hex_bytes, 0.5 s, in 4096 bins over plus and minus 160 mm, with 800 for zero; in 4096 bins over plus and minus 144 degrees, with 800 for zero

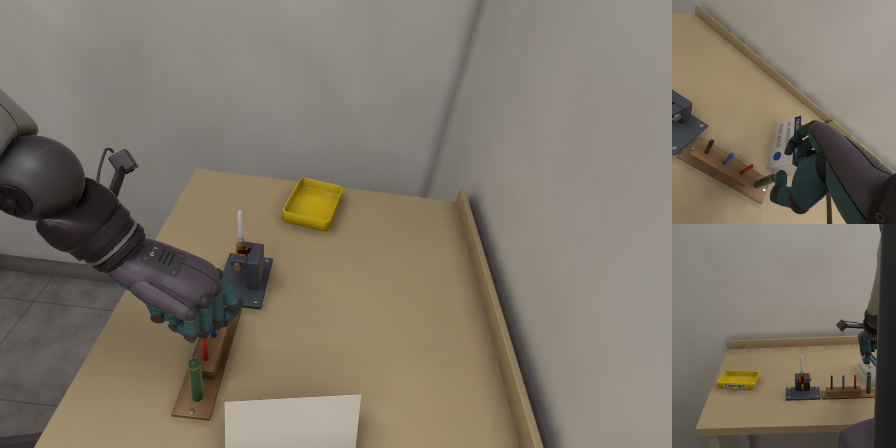R -116 450 360, 6 100 0, 100 -6 -6, 13, tips 17 27 106, 17 67 108, 6 43 73, -10 41 63, -22 40 57. Camera 582, 7 61 79, 99 -12 0

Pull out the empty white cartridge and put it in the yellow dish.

D0E84A7277F8803800DD980080080080080080080080080080180581E8067F2813
